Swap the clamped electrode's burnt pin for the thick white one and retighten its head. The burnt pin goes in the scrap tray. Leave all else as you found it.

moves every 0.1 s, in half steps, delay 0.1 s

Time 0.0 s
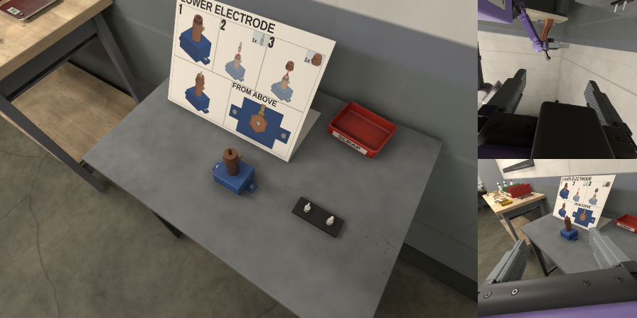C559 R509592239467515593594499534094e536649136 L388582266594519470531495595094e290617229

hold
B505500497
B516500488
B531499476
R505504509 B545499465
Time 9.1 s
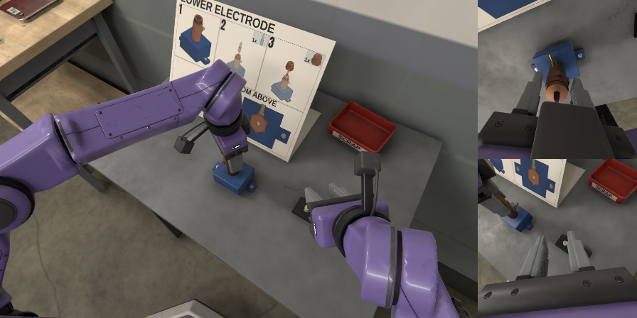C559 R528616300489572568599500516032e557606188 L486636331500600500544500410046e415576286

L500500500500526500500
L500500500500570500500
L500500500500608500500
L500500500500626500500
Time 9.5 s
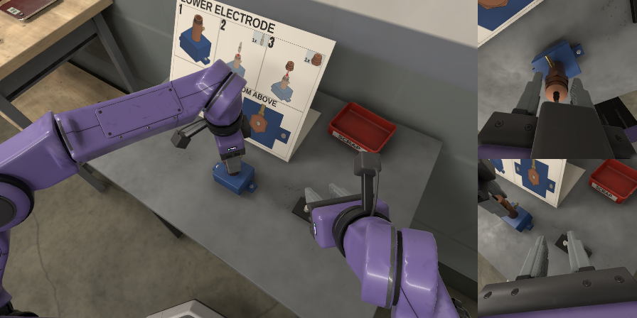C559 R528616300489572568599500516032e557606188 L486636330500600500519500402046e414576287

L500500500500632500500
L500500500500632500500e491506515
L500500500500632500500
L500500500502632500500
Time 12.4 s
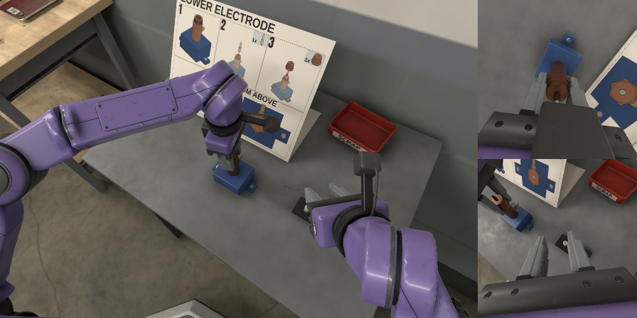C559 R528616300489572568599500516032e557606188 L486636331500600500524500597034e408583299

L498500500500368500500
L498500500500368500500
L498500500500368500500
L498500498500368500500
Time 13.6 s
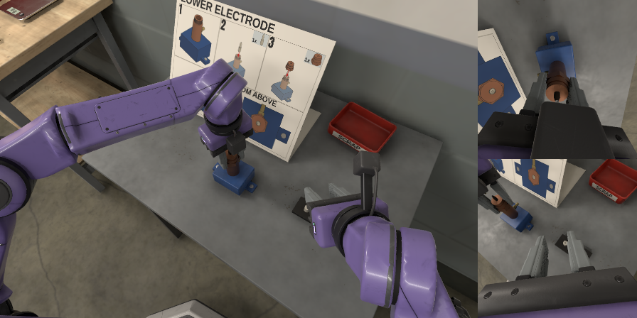C559 R528616300489572568599500516032e557606188 L486636331500600500423500436034e411579292

L500500498500368500500
L500500498500368500500
L500500498500368500500
L500500500500394500500e514494478
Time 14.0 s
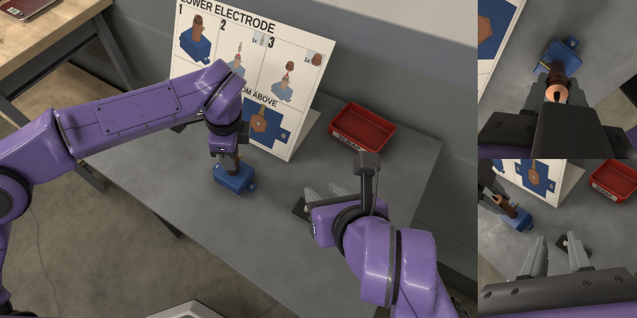C559 R528616300489572568599500516032e557606188 L486636331500600500497500400034e413577289

L500500500500438500500
hold
hold
hold
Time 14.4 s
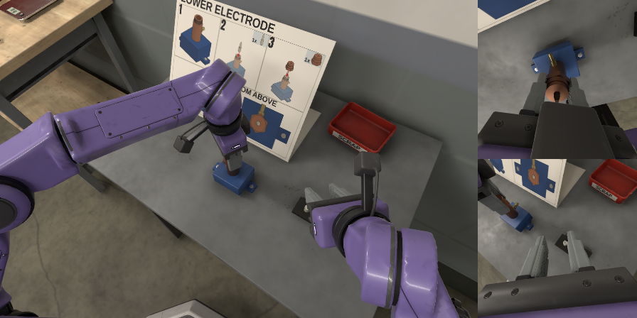C559 R528616300489572568599500516032e557606188 L486636331500600500543500410034e415576286

L500500500500500500514
L500500500500500500512
hold
hold
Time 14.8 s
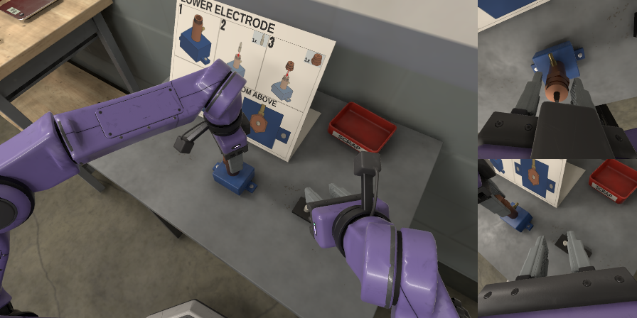C559 R528616300489572568599500516032e557606188 L486636330500600500544500410046e415576286

L500498500500508500500
L500498500500546500500
L500500500500590500500
L500500500502620500500
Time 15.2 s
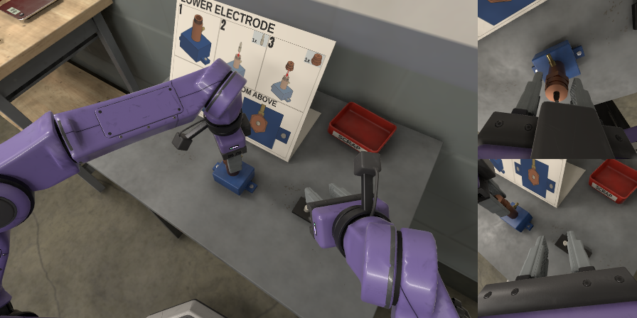C559 R528616300489572568599500516032e557606188 L486636330500600500528500404046e415576287

L500500500500630500500
L500500500500632500500
L500500500500632500500
L500500500500632500500e492506513
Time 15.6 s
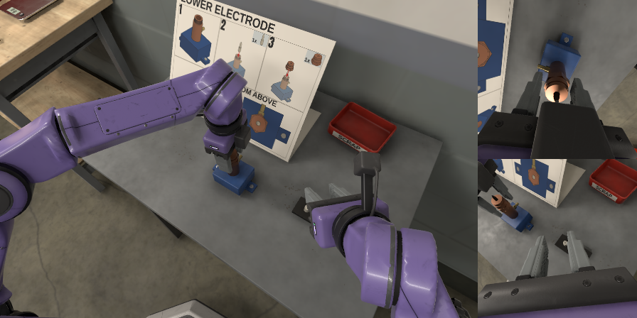C559 R528616300489572568599500516032e557606188 L486636331500600500449500414046e412578291

L498500500500632500500
L500500500500632500500
L500500500500632500500
L500500500500632500500
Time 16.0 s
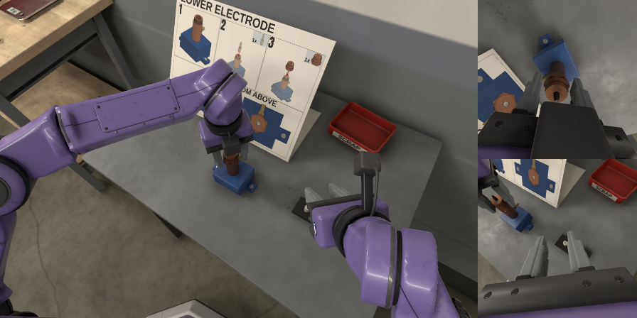C559 R528616300489572568599500516032e557606188 L486636330500600500402500480046e411579294

L500500500500632500500
L500500500500632500500
L500500500500632500500e495506507
L500498500500630498500
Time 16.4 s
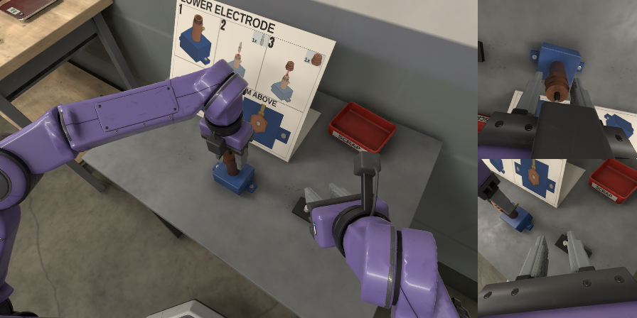C559 R528616300489572568599500516032e557606188 L486636331500600500420500560046e410581297

L500500500500632500500
L500500498500632500500
L500500500500632500500
L500500500500632500500
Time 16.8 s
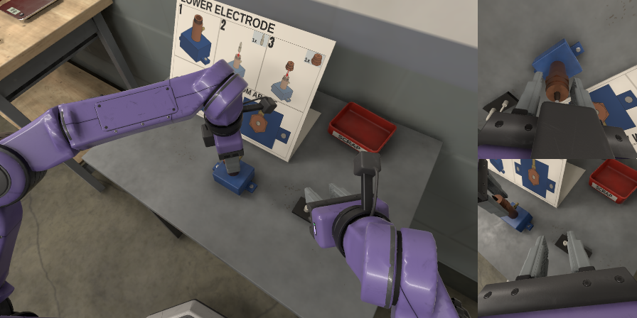C559 R528616300489572568599500516032e557606188 L486636330500600500491500600046e409582298

L498500500500624500500e497502504
L498500500500584500500
L500500500500540500500
hold
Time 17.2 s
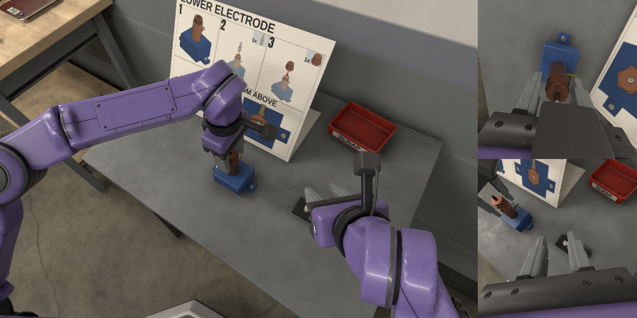C559 R528616300489572568599500516032e557606188 L486636330500600500555500584046e408583299

L500500500500502500460
L500500500500500500460
L500500500500500500465
hold
L500500500500492500500
